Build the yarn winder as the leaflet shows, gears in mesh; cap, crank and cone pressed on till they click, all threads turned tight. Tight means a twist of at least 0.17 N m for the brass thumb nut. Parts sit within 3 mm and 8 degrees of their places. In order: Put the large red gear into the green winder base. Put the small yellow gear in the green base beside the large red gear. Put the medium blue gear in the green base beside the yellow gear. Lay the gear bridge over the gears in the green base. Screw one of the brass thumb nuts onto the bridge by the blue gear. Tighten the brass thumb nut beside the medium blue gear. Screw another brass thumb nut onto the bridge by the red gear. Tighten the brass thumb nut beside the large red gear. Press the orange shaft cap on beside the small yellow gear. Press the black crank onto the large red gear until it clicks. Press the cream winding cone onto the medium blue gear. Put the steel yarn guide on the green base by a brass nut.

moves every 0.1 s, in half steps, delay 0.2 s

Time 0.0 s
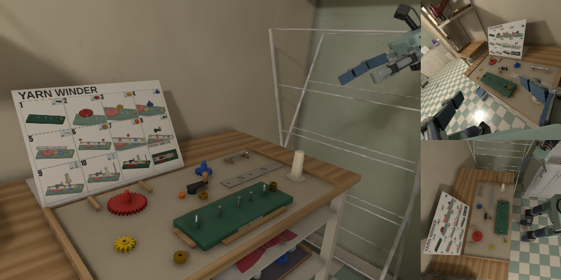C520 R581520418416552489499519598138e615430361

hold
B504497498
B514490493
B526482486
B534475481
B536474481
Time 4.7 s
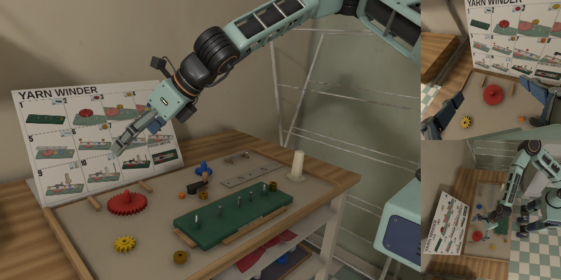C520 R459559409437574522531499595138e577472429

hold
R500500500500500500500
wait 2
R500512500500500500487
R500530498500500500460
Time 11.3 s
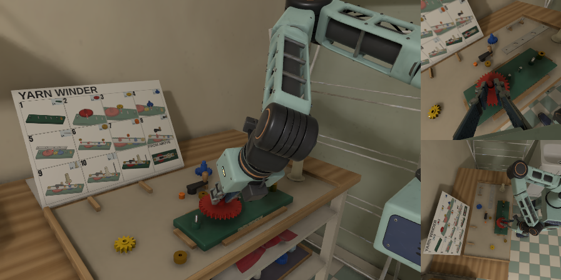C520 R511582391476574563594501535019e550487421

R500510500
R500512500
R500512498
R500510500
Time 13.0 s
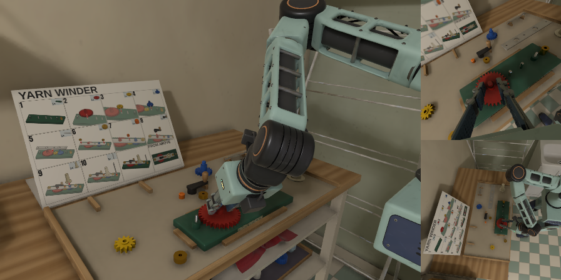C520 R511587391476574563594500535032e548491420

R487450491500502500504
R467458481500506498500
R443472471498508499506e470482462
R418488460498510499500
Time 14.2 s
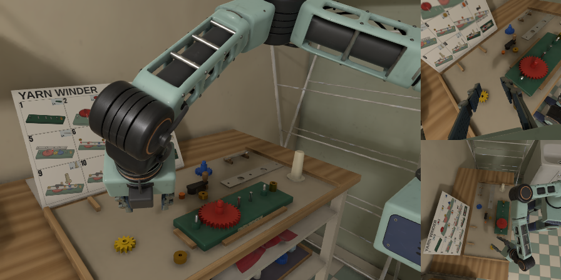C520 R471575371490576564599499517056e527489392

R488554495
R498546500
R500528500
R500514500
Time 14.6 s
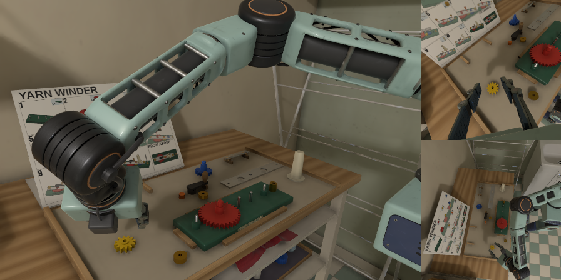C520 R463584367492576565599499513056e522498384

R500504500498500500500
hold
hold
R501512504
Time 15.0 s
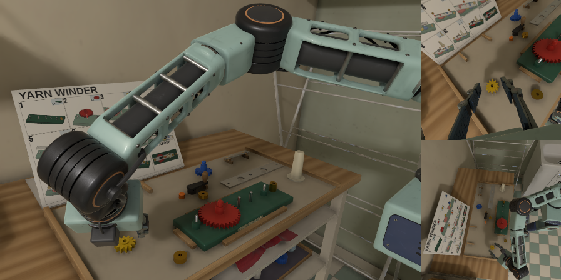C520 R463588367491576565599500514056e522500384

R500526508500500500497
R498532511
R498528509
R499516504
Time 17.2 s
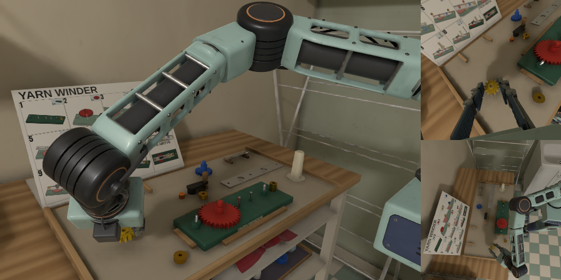C520 R463586369491576564599500514039e523498385

R539476524484464483500e550460576
R552490535479452480500e570464600
R561498539476440479500e589470612
R567500539475434481500e609476618
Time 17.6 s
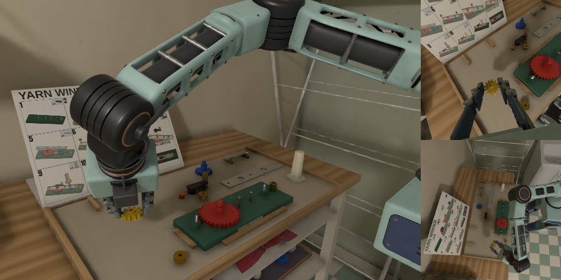C520 R467577371488580558596496526039e530490397

R567500539476432485500e624486614
R567502539479430489500e634498603
R567502539480428495500e646508592
R567500539482428500500e660516582
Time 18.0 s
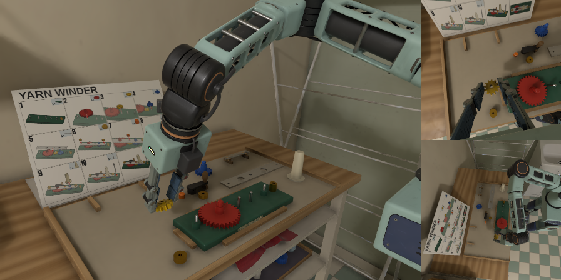C520 R482576380476592532569492572039e553485421

R565500540483428506500e665532567
R568500541486428512500e675544552
R567500539487428515500e671556533
R565500538491432521500e664568516
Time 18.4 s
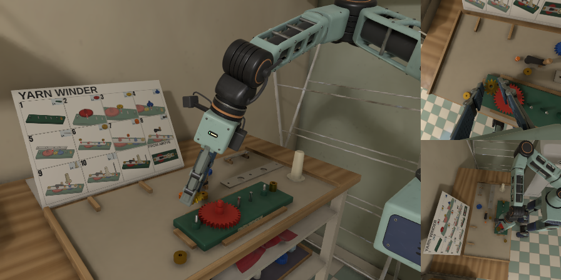C520 R495576388468594508528501596039e586488439

R560500537492436525500e650582500
R560500537494438526500e637594487
R563500538495438530500e625608474
R553502530497448530500
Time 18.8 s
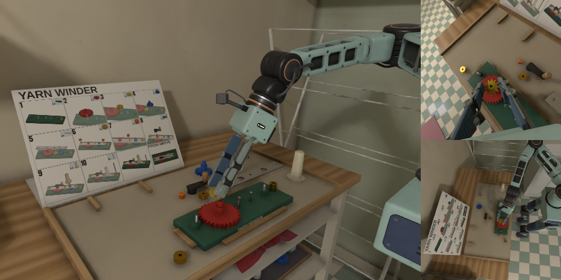C520 R511576397457588478470510595039e622502443

R538504522500462525500
R522518513501478512500
R510532506501490504500
R502526501
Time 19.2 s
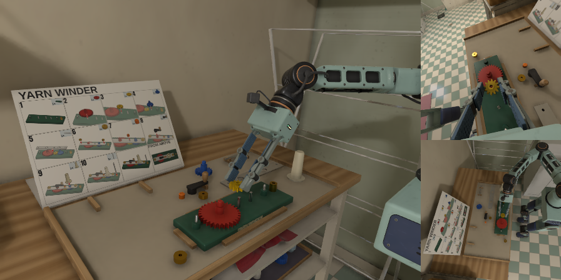C520 R522576404451577458436502577039e644523437

hold
hold
hold
hold
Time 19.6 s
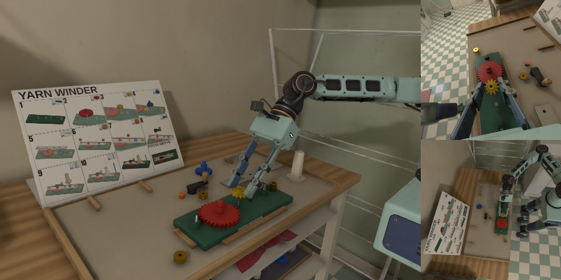C520 R523581405452576456433500574039e645526436

R498504500
R498508500
R498508499
R498508499
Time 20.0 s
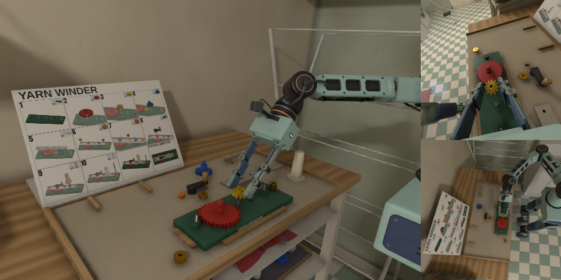C520 R523581405452576456433500574039e645526436

R500508500
R500510500
R500512500
R500514500
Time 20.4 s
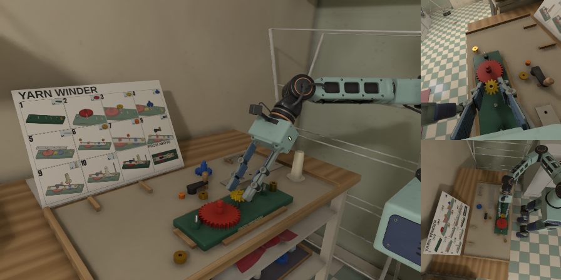C520 R523583404452576456433500574039e644527436

R498500500
hold
hold
hold
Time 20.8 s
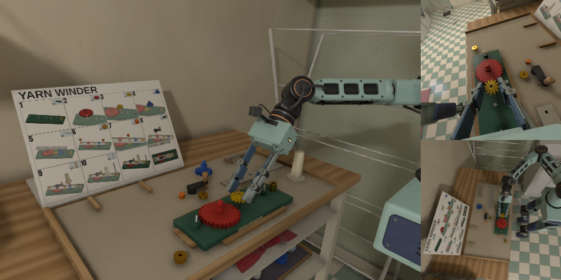C520 R523583405452576456433500574039e644527436

hold
hold
R500494498
R500490498
R500492500
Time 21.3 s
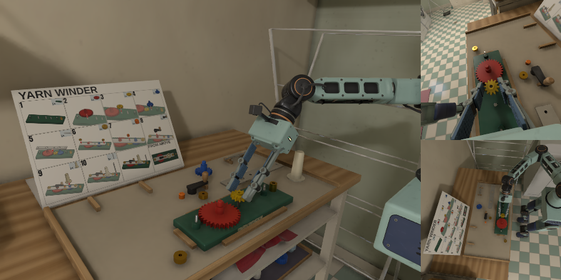C520 R523583405452576456433500574039e644527436

hold
hold
hold
R502502500
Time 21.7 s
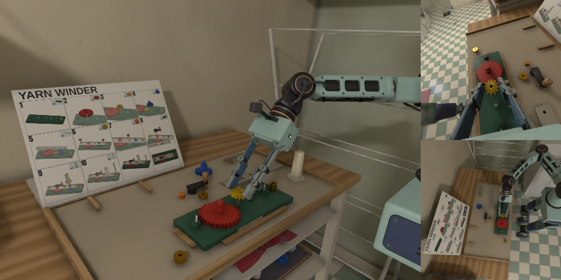C520 R522582405452576456433500574039e644526436

R502504500502498500500
R502506500
R500508500
R500510500
R500510500
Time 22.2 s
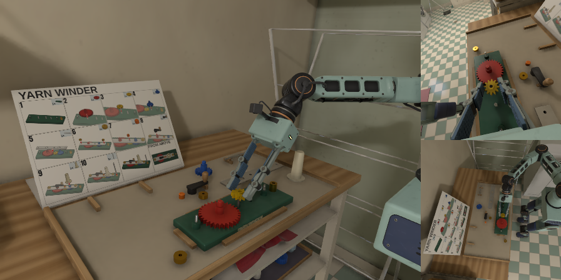C520 R523582404452576457432500574039e644526436

R500512500
R500512500500500498500
R500512500
R500512500
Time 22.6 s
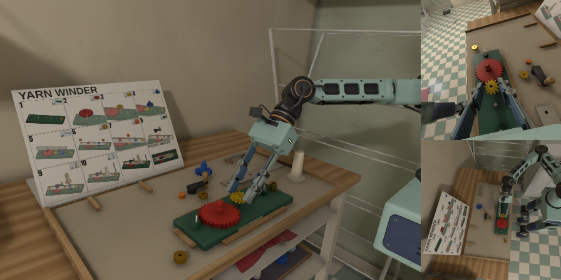C520 R523585404452576457432499574039e644527436

R500512500
R500510500
R500512500
R500510500
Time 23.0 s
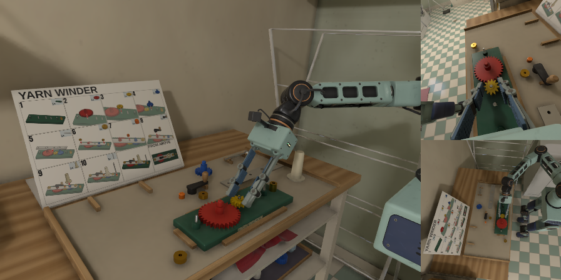C520 R523587405453577457433500574039e644528436

R500508500
R500506500
hold
R500502500
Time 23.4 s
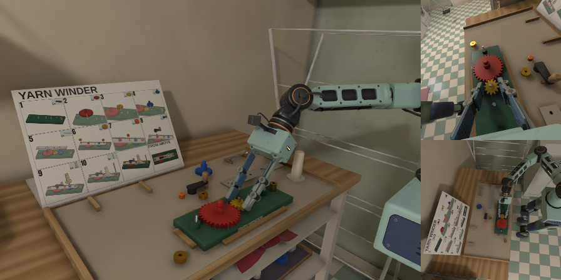C520 R523589405453577457433500574039e644529436

hold
hold
R500502500500500500513
hold
hold
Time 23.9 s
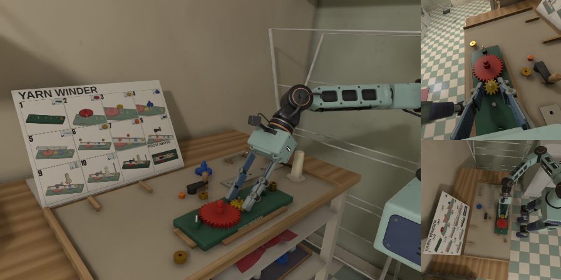C520 R523589405452576456433500574039e644529436

hold
R500496500
R500488502
R501472504e500494500
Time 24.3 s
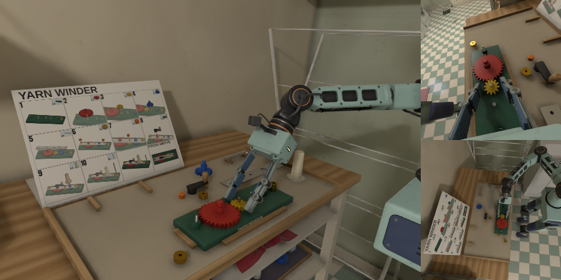C520 R523590404452576456433500574052e644529436

R501456506500502500500
R495452520501512498497
R485464541502524493500
R475478566504540491495
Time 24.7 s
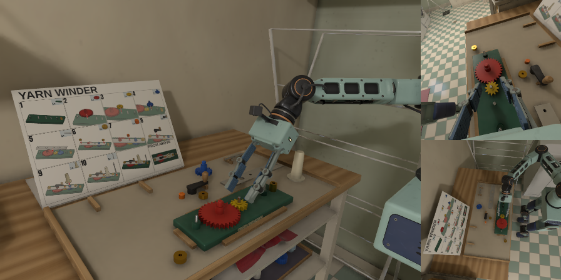C520 R523582406452577458434500575052e645527436

R464492589506554490500e486446510
R460498605506564492497e478448510
R457500611505570497500e480452509
R459500609503570505496e475466506
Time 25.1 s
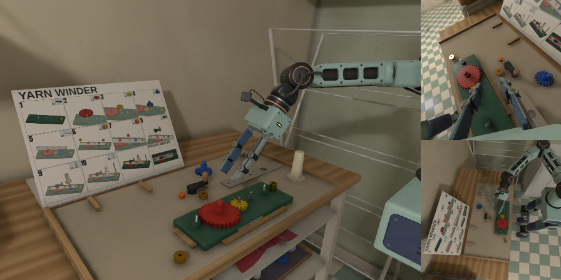C520 R517579422446581477462501593045e643516438

R458500607503570512500e477490508
R460500598503564514500e478510510
R469500577503548514500e477522508
R480510554502534510500e487534507
